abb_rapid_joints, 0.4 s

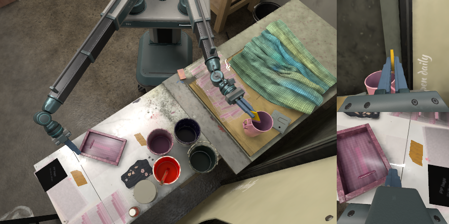R joints 23 220 238 41 -75 -74, 957 -385 34, 48 48 -73, 71 -70 0, 0. L joints 12 86 94 -109 -25 -72, 807 435 241, 80 59 14, 59 -81 1, 6. Torso joints 419. Camera 1162 90 1153, -36 -2 -93, -3 100 -1
T_ROB_R: MoveAbsJ [22.6,219.7,237.8,40.9,-74.9,-73.6], vmax, fine, tool0;
T_ROB_R: g_MoveTo 0.0;
T_ROB_L: MoveAbsJ [12.5,86.0,94.4,-109.2,-25.0,-72.1], vmax, fine, tool0;
T_ROB_L: g_MoveTo 6.2;
Set_torso [419.3];

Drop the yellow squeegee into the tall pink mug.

T_ROB_R: MoveAbsJ [22.5,220.1,238.3,40.4,-75.2,-73.4], vmax, fine, tool0;
T_ROB_R: g_MoveTo 0.2;
T_ROB_L: MoveAbsJ [15.8,95.0,103.3,-108.2,-24.9,-72.9], vmax, fine, tool0;
T_ROB_L: g_MoveTo 0.0;
